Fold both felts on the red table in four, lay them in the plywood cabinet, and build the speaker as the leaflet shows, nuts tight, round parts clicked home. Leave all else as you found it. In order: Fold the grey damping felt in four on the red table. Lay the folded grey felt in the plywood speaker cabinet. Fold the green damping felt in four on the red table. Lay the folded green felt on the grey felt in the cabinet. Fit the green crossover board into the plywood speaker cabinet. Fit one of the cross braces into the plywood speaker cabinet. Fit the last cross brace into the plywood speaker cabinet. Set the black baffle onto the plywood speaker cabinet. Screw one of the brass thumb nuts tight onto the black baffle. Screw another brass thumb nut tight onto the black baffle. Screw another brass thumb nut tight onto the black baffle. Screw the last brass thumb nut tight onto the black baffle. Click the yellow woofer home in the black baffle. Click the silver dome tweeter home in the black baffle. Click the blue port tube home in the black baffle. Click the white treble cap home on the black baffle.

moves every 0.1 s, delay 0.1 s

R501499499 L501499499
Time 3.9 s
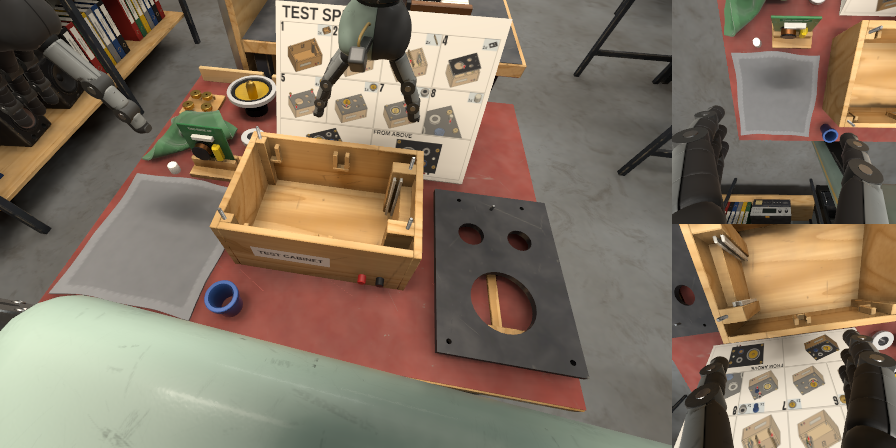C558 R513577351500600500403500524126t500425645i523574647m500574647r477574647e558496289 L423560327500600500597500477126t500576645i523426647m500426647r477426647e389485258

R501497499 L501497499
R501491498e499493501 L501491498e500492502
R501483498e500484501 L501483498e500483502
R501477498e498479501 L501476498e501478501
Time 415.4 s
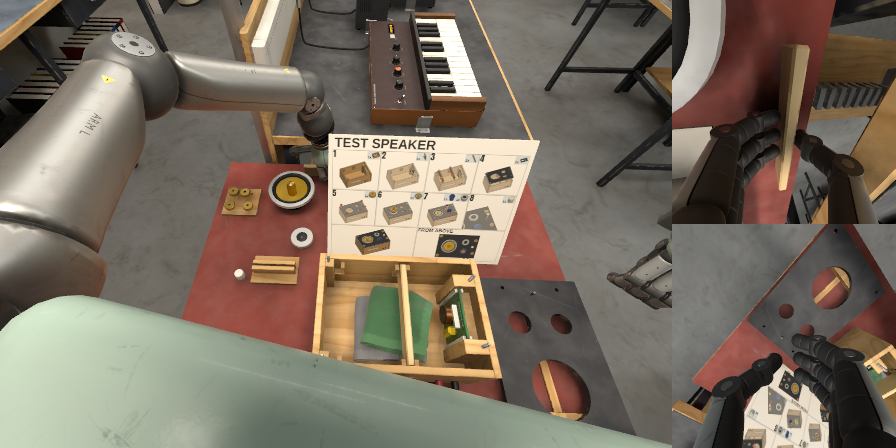C558 R616610291500600500430500428011t500489645i523518646m500518647r477518646e641528223 L499661397518595525504474597011t500518645i523487647m500489647r477489646e436556336

Lt500474487i500515494m500512494r500514494
Lt500467480i500519491m500518491r500518491
Lt500470482m500518491r500518492
Li500518491m500519490r500519491
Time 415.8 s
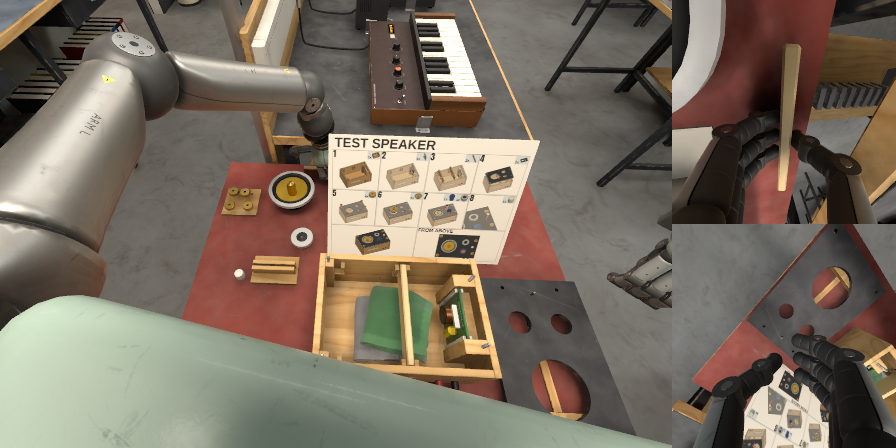C558 R616610291500600500430500428011t500489645i523518646m500518647r477518646e641528223 L499661397518595525504474597006t500513643i523489646m500490646r477490646e436556336

hold
hold
hold
L499496499
L498492499
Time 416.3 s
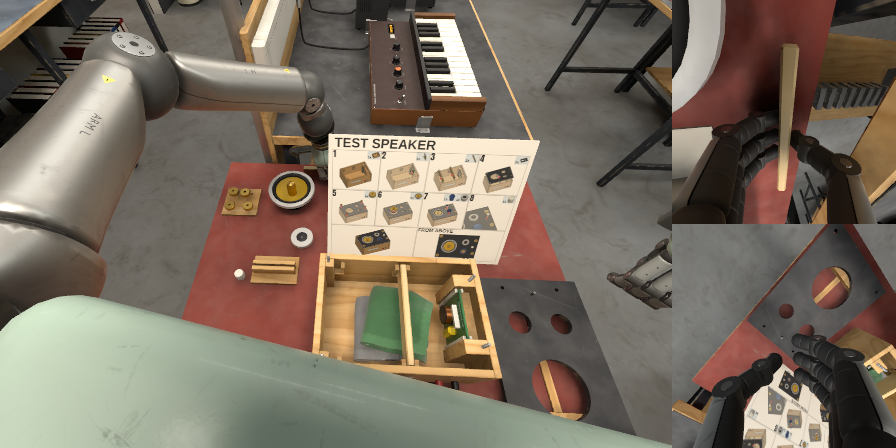C558 R616610291500600500430500428011t500489645i523518646m500518647r477518646e642528223 L499661397518595524504474597005t500513643i523489646m500490646r477490646e436556336

L498487499
L498484499
L497482499
L496482499
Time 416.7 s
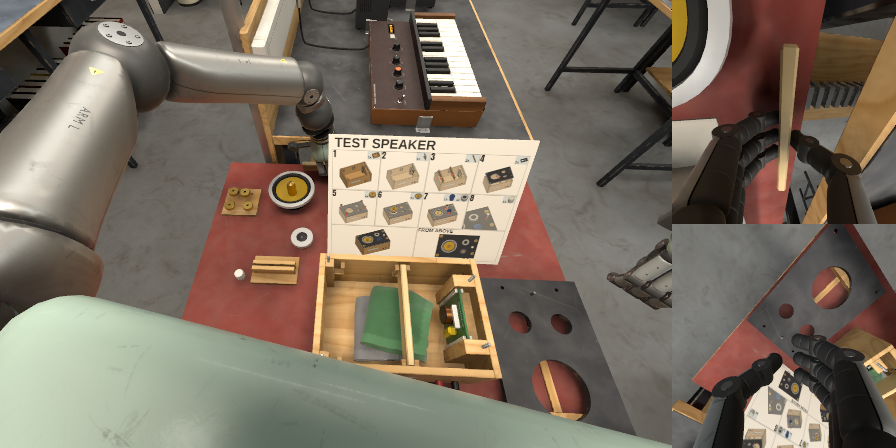C558 R616610291500600500430500428011t500489645i523518646m500518647r477518646e642528223 L499656397518595525504474597005t500513643i523489646m500490646r477490646e435554336

L493481498t500472484
L487481498
L482480499e484485497
L477480499
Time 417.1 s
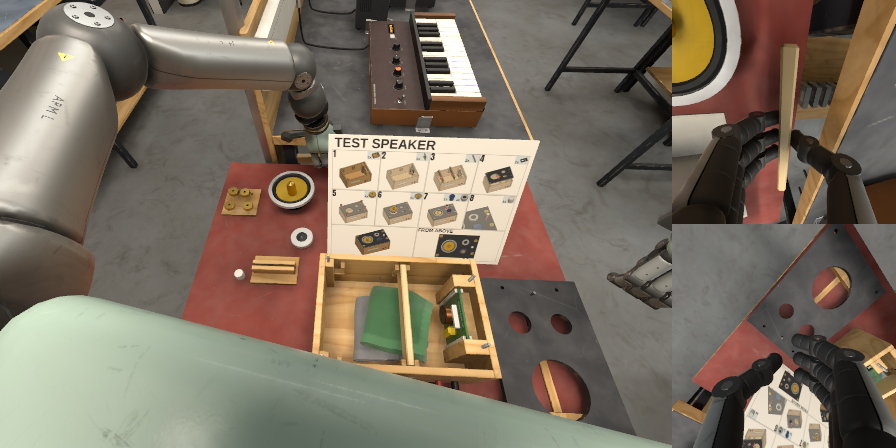C558 R616610291499600500430500428011t500489645i523518646m500518647r477518646e641528223 L495648397518595525504474597005t500513643i523489646m500490646r477490646e430549336

L475481498499500500500
L473483497498500500500
L470484497497500500500
L468484497497500500500
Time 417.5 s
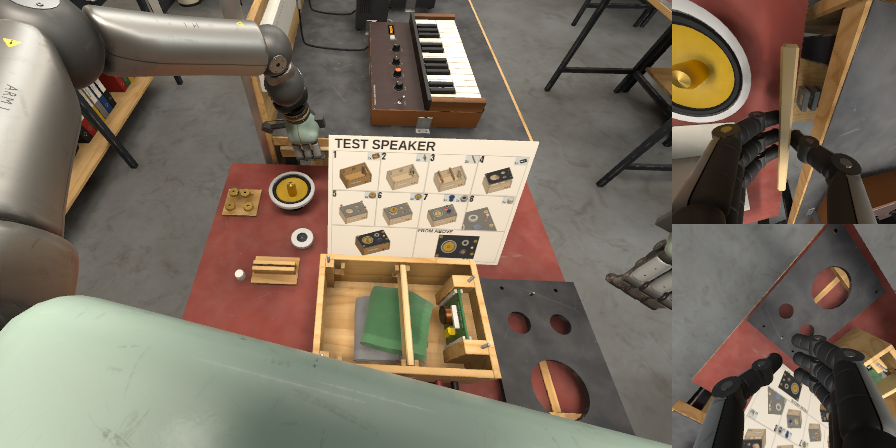C558 R616610291499600500430500428011t500489645i523518646m500518647r477518646e642528223 L484641396518596523504476597005t500513643i523489646m500490646r477490646e421544333

L467485495496500500500
L468485493496501500500
L471486490496502501500
L476486487496503501500
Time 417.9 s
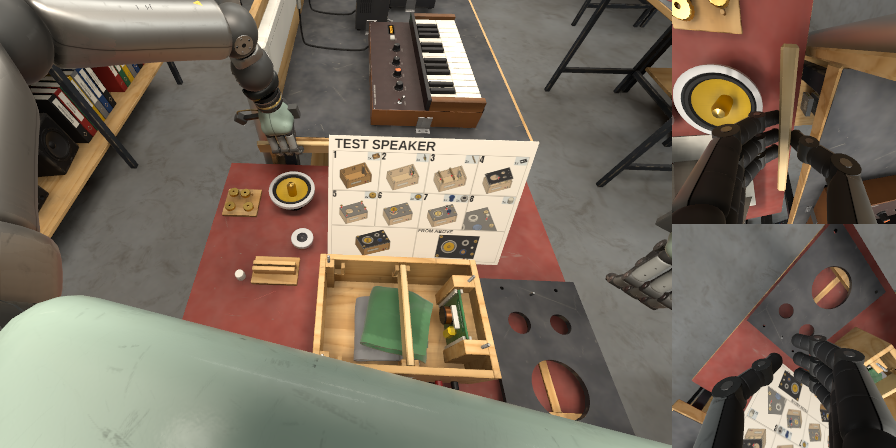C558 R616610291500600500430500428011t500489645i523518646m500518647r477518646e642528223 L471634394518597518505481598005t500513643i523489646m500490646r477490646e411540329

L479486480496504500500
L480486474496506500500e481489488
L482486469496507501500t500473485i500519491m500520490r500520490
L485486467496508501500
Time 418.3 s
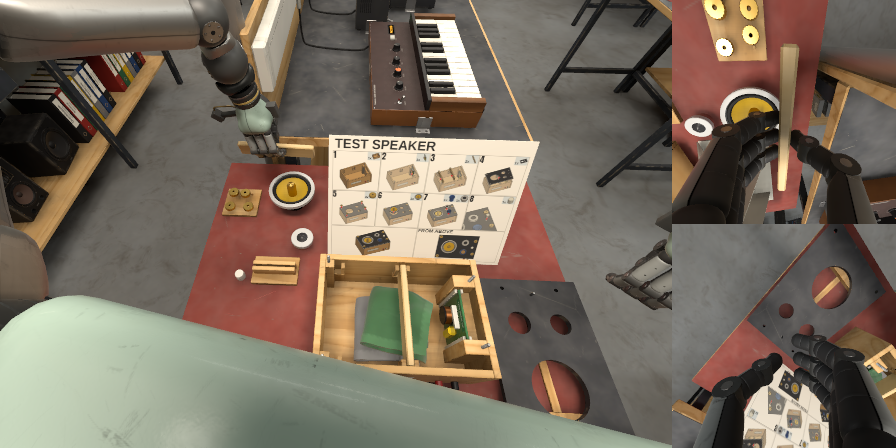C558 R616610291500600500430500428011t500489645i523518646m500518647r477518646e642528223 L462629384519598511513487598005t500513643i523489646m500490646r477490646e402536324

L490488467495510501500
L494490468496512501500
L498491469497515501500
L499492469497516501500
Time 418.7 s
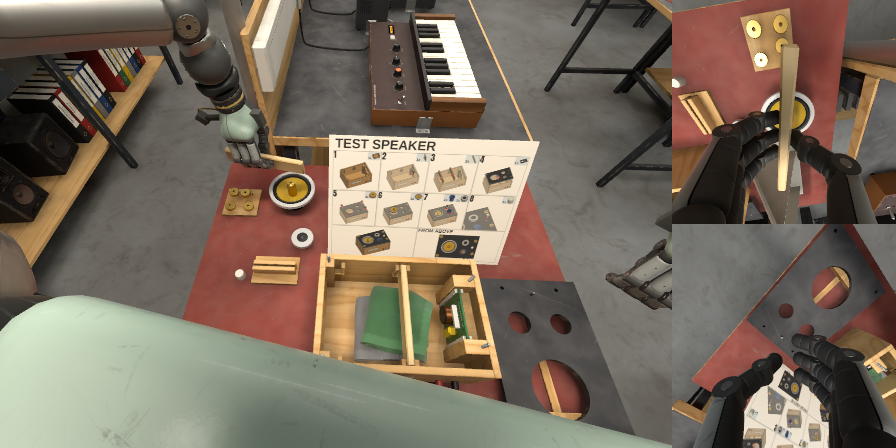C558 R616610291500600500430500428011t500489645i523518646m500518647r477518646e642528223 L458624370518598502529492595005t500513643i523489646m500490646r477491646e394533319

L501492469497516501500
L502492468497516501500e499490496
L503492469497517501500e501491498
L504493469497517502500
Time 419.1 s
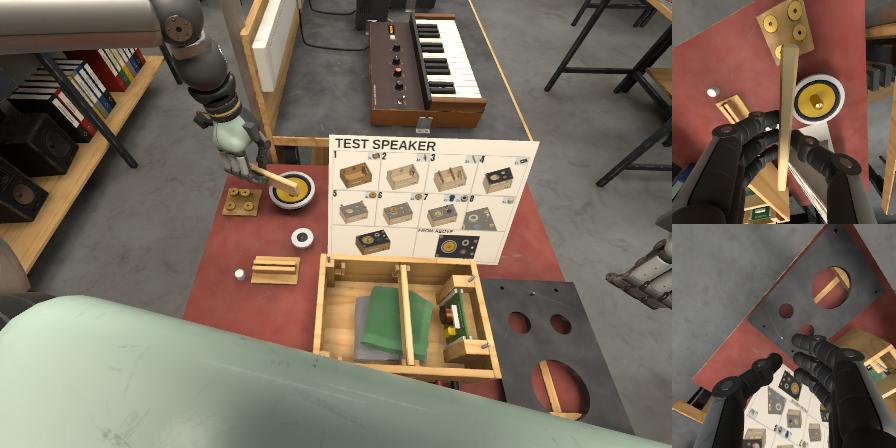C558 R616610291500600500430500428011t500489645i523518646m500518647r477518646e642528223 L459621357516599495551496586005t500513643i523489646m500490646r477491646e392530316

L505494470497516502500
L507494471497516501500
L509495471498517502500
L512495471499517502500
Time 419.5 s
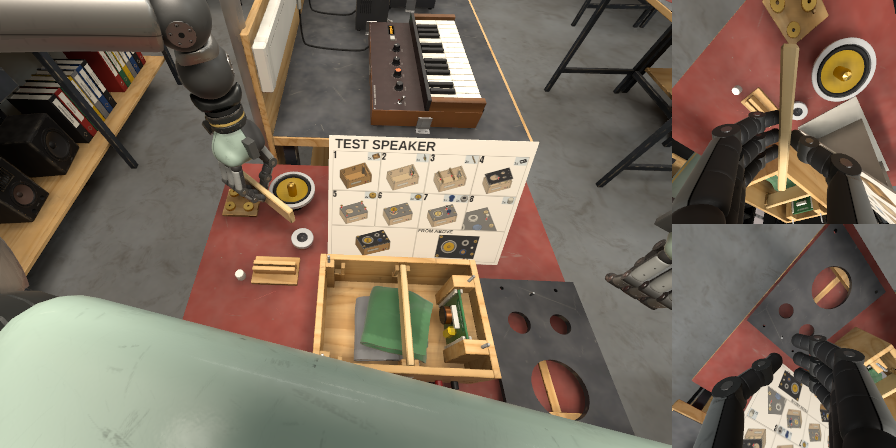C558 R616610291500600500430500428011t500489645i523518646m500518647r477518646e642528223 L461619344511599487571501570005t500513643i523489646m500490646r477491646e392528316

L516495471498516502500
L518495471498516502500e519489509
L520496471498517502500e523488510
L521496472498516502500t500474486m500521489e525490511
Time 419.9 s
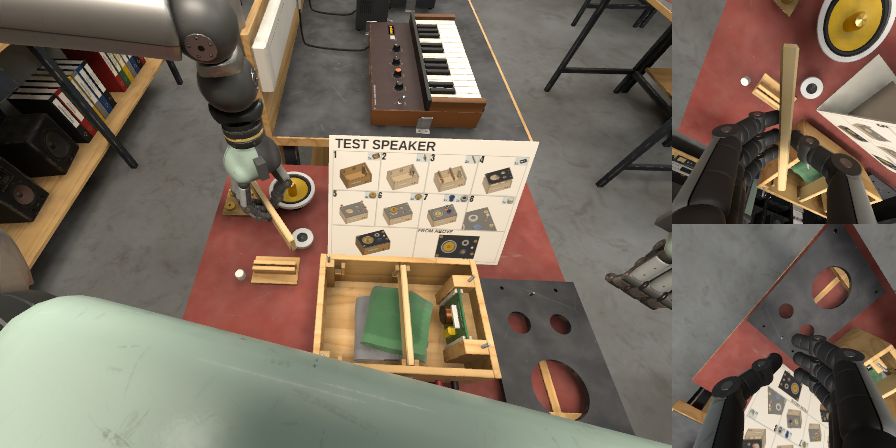C558 R616610291500600500430500428011t500489645i523518646m500518647r477518646e642528223 L468617331504599483587505550005t500513643i523489646m500490646r477491646e398524319

L522496472499516501500e527491511
L522498472499516501500
L521499472499514502500
L521499473499512502500
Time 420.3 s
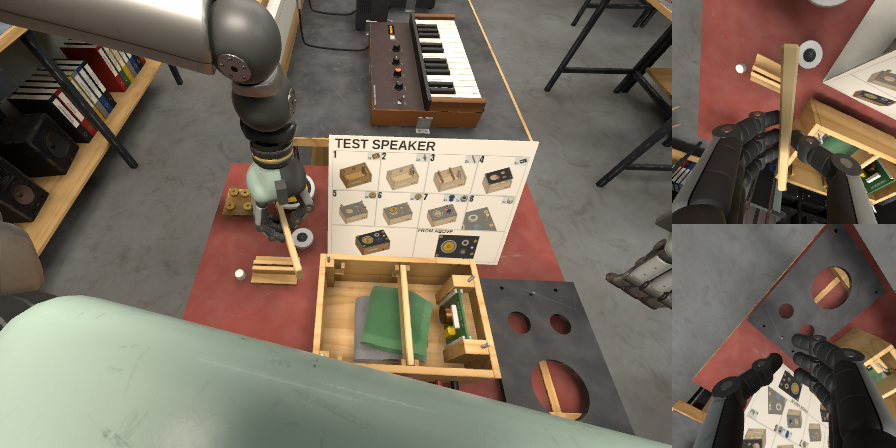C558 R616610291500600500430500428011t500489645i523518646m500518647r477518646e642528223 L478616319497598482596508527005t500513643i523490646m500490646r477491646e410520323

L522499472499511501500
L523499471499509501500
L523500472499509501500
L523500473499509501500e539495505
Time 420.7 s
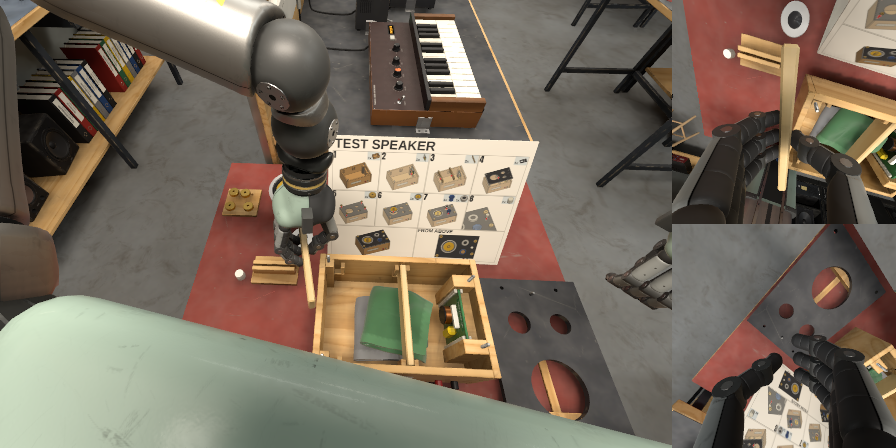C558 R616610291500600500430500428011t500489645i523518646m500518647r477518646e642528223 L488616307491598482599511512005t500513643i523490646m500490646r477491646e424518327

L522500474500509501500
L521500476500508501500
L518502479500507501500
L515503483500505501500
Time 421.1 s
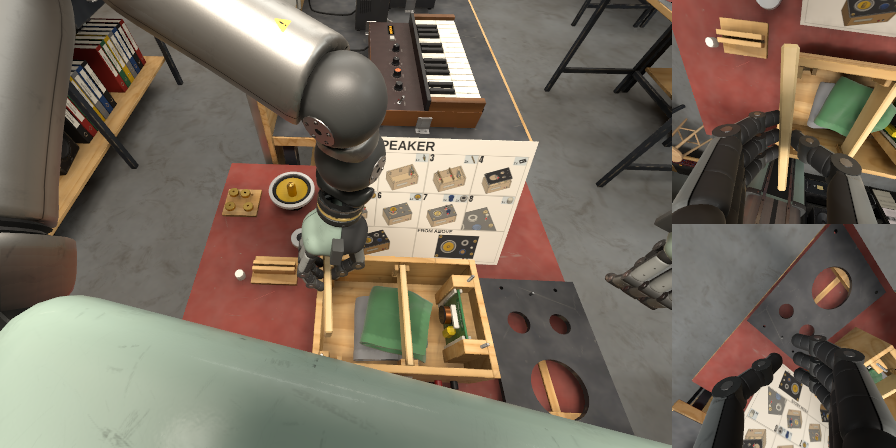C558 R616611291500600500430500428011t500489645i523518646m500518647r477518646e641528224 L498617297487598483599513499005t500513643i523490646m500490646r477491646e440516329

L511507487
L507511490
L503512494
L500511498t500474487r500521489
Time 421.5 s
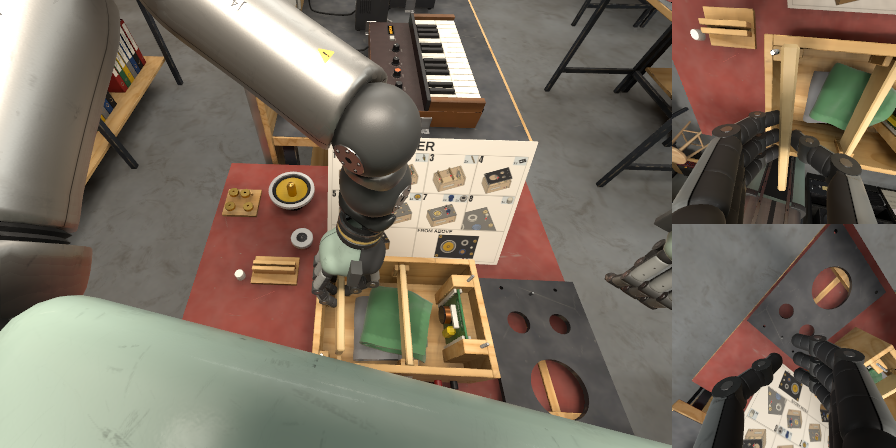C558 R616610291500600500430500428011t500489645i523518646m500518647r477518646e641528224 L502620292485598484599514495005t500513643i523490646m500490646r477491646e451518330

L499510499
L499507499500500499500
L499503499
hold
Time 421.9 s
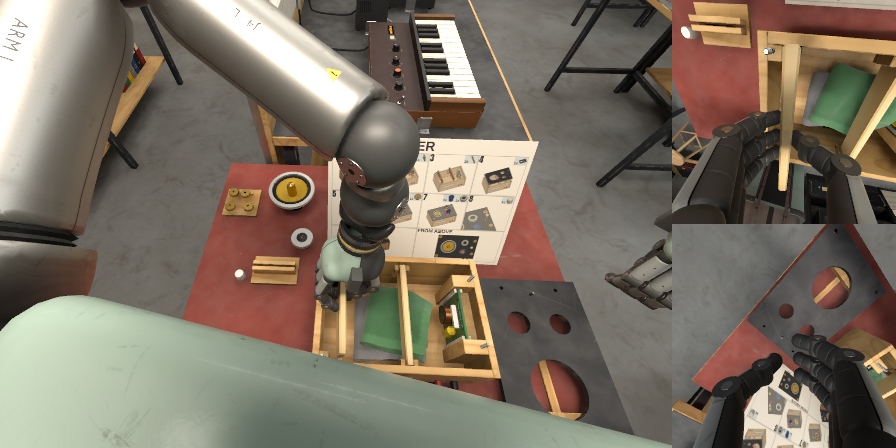C558 R616610291500600500430500428011t500489645i523518646m500518647r477518646e641528224 L503624291486598483599514496005t500514644i523490646m500491646r477491646e453521331

hold
L497500499
L496500499500501499500
L495501498500501498500
L494501498500501497500
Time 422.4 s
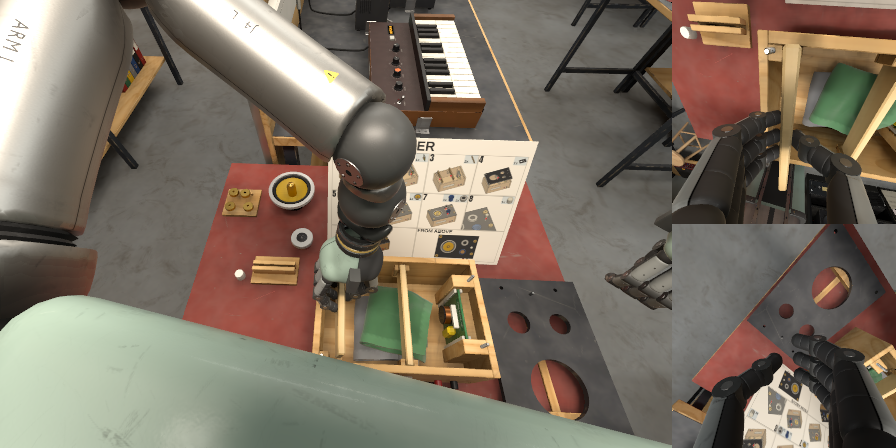C558 R616611291500600500430500428011t500489645i523518646m500518647r477518646e641528224 L502625291486598483599513495006t500514644i523490646m500491646r477492646e452522331

L493502498500501497500
L495502498500502497500
L497502498
L498503499500501498500
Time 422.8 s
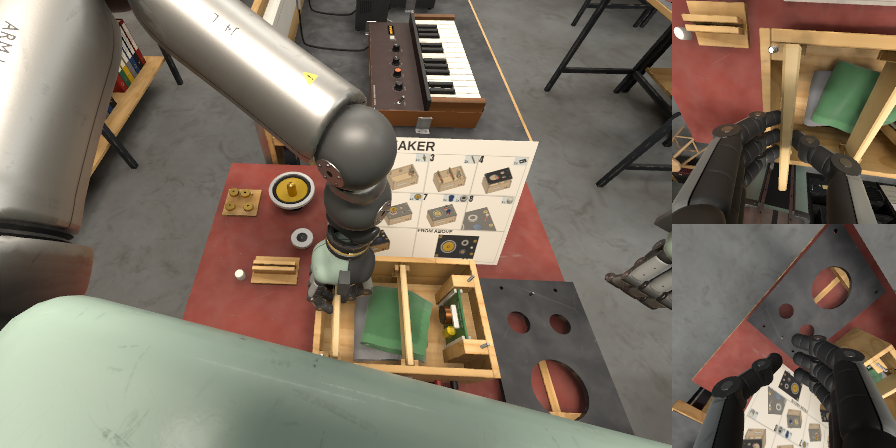C558 R616610291500600500430500428011t500489645i523518646m500518647r477518646e641528224 L500626291490598484599509493006t500514644i523490646m500491646r477492646e448523332

L498503499
L498503499
L499503499
L499502500
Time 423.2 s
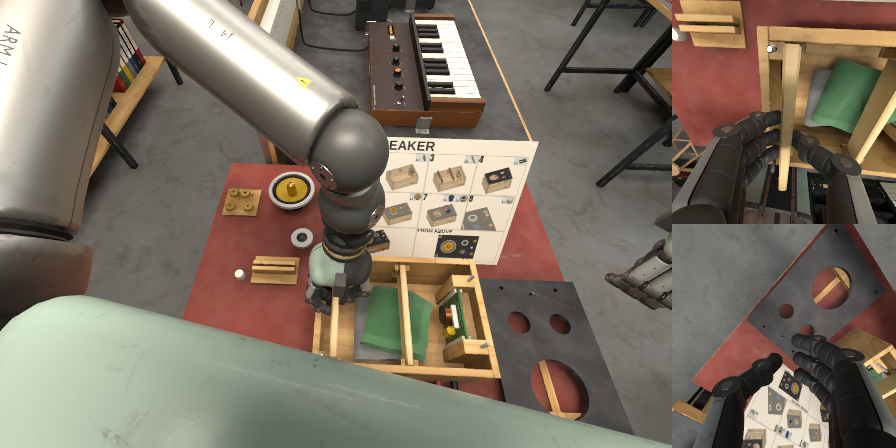C558 R616611291500600500430500428011t500489645i523518646m500518647r477518646e641528224 L500627291491598483599507492006t500514644i523490646m500491646r477492646e447524332

L499501500
L499500499
hold
hold
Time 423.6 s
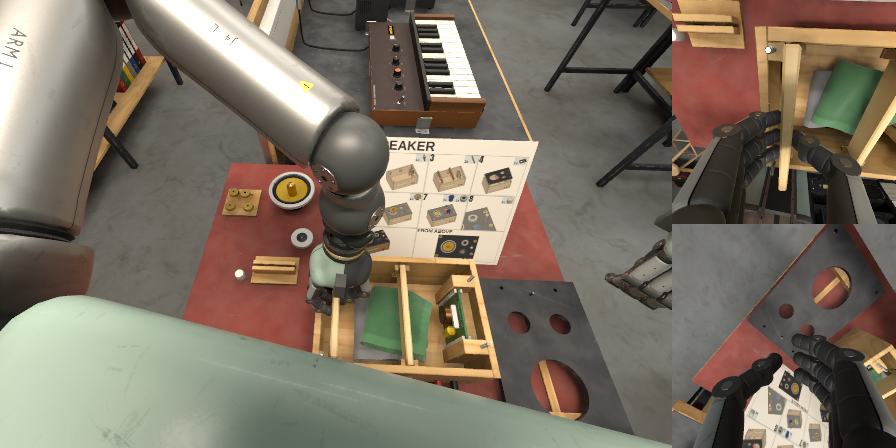C558 R616610291500600500430500428011t500489645i523518646m500518647r477518646e641528224 L500628291491598484599507492006t500514644i523490646m500491646r477492646e447525332

L499500499
L499501499
L499502499
L499503499e501500500
L499504499e502500500
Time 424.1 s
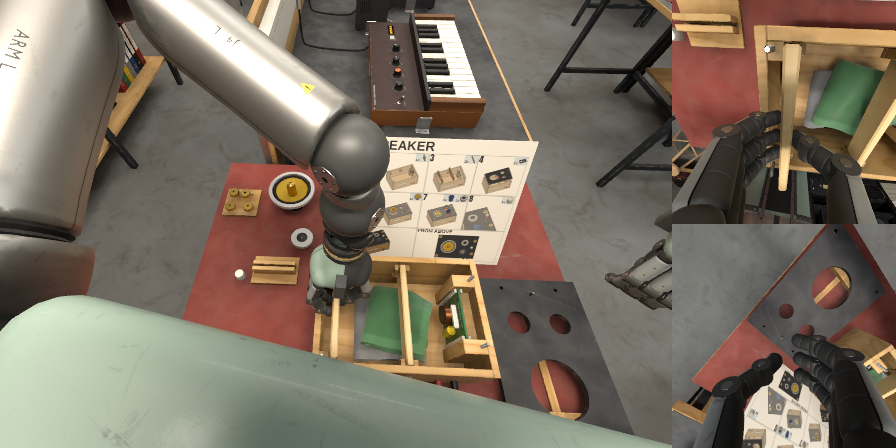C558 R616610291500600500430500428011t500489645i523518646m500518647r477518646e641528224 L500629291491598484599507492006t500514644i523490646m500491646r477492646e447525333

L499503499
L499503499
L499504499
L499504499
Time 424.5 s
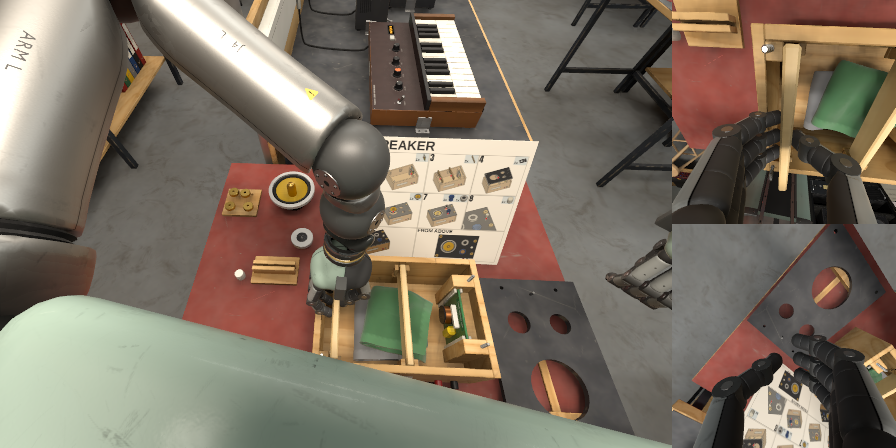C558 R616610291500600500430500428011t500489645i523518646m500518647r477518646e641528224 L500631291491598483599507492006t500514644i523490646m500491646r477492646e448525333

L499503499m500521488r500520489
L499503499
L499503499
L498503499
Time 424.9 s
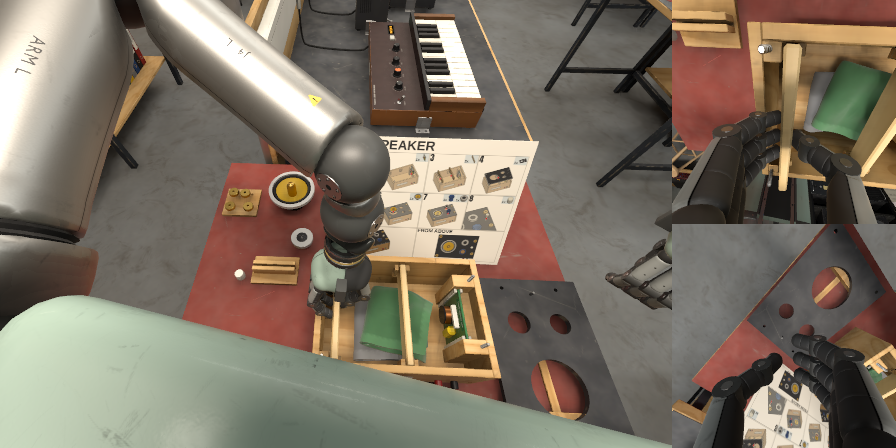C558 R616610291500600500430500428011t500489645i523518646m500518647r477518646e641528224 L500632291491598484599507492005t500514644i523490646m500491646r477492646e449527333

L498502499
L499501499
hold
hold
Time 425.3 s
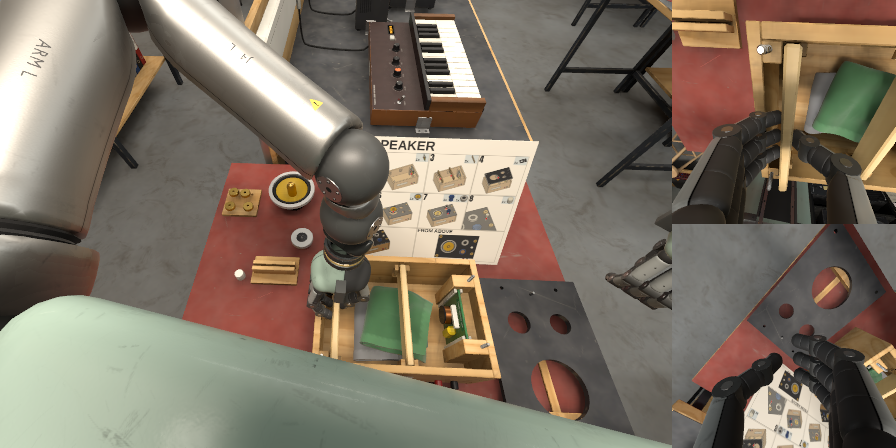C558 R616610291500600500430500428011t500489645i523518646m500518647r477518646e641528223 L500634291491598483599507492005t500514644i523490646m500491646r477492646e449528333

hold
L499501499500500501500
L499502499500500502500
L499503499500500503500
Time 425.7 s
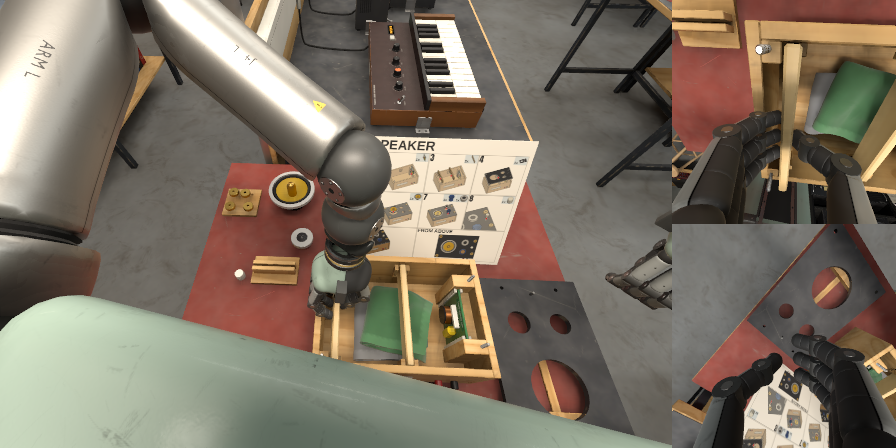C558 R616610291500600500430500428011t500489645i523518646m500518647r477518646e641528223 L500634291490598483599508492005t500514644i523490646m500491646r477492645e450528333

L499503499500500503500
L499502499500500502500
hold
hold
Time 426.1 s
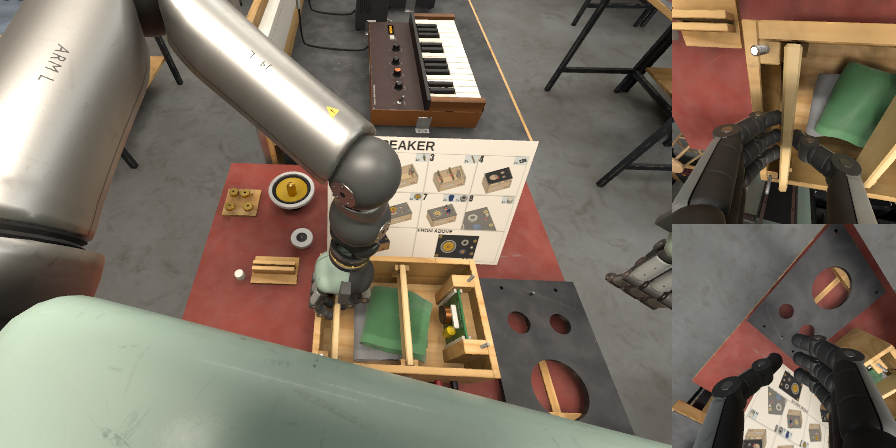C558 R616610291500600500430500428011t500489645i523518646m500518647r477518646e641528223 L500635291487598483599512492005t500514644i523490646m500491646r477492645e453529333

hold
Lt500507499i500500501m500501500r500501500
Lt500519499i500500501m500501500
Lt500518498i500501500m500501500r500501500
